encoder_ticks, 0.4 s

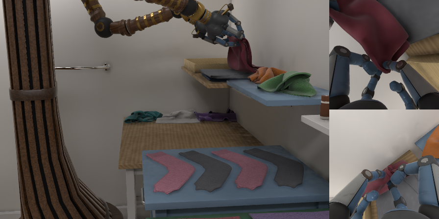R joints 81 63 -110 106 6 -35 -111, 789 -427 1252, 87 3 -49, -49 9 -87, 4, tips 0 -9 178, 34 0 132, 1 15 180, -34 0 133. L joints -43 25 10 82 -18 -47 21, 825 -224 1254, 81 -32 -49, -49 8 -87, 4, tips 0 8 177, 34 0 132, 1 -16 181, -34 0 132. Torso joints 727. Camera 46 -1943 1282, 25 95 -20, 97 -26 -1
2967,2764,791,3254,2111,1650,784,4,0,-9,178,34,0,132,1,15,180,-34,0,133,1556,2332,2166,2984,1846,1511,2282,4,0,8,177,34,0,132,1,-16,181,-34,0,132,727

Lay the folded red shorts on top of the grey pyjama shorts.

3039,2710,725,3274,2060,1657,769,0,0,-4,175,34,0,132,0,6,176,-34,0,133,1527,2255,2163,3021,1826,1518,2331,0,0,5,175,34,0,132,0,-5,176,-33,0,133,727
